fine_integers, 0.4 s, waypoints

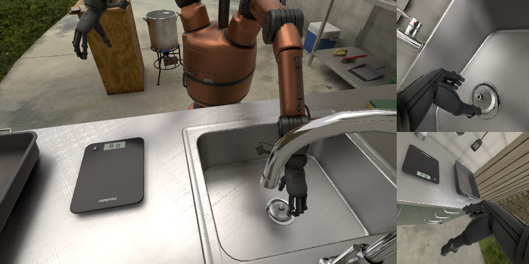R 600 -112 1102, 0 0 -100, 100 0 0, 81, tips 13 -10 103, 18 89 104, 3 90 105, -11 90 102. L 577 574 808, 1 1 -100, -77 -64 -1, 65, tips 13 0 105, 17 -79 106, 3 -78 105, -11 -75 103. Camera 975 561 1399, -58 -43 -70, -57 82 -2
59974,-11227,110160,-22207,-22218,11,8060,1253,-1033,10330,1775,8897,10428,331,8961,10529,-1055,8988,10218,57665,57427,80830,-28304,13333,-29,6548,1292,-6,10465,1723,-7864,10561,277,-7765,10547,-1056,-7512,10317

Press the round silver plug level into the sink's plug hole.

59967,-11241,110165,-22209,-22219,4,8060,1251,-1032,10330,1776,8897,10428,329,8961,10529,-1056,8988,10219,56897,56837,88977,-28314,13338,-13,6680,1301,44,10455,1752,-7870,10575,263,-7839,10544,-1055,-7870,10204
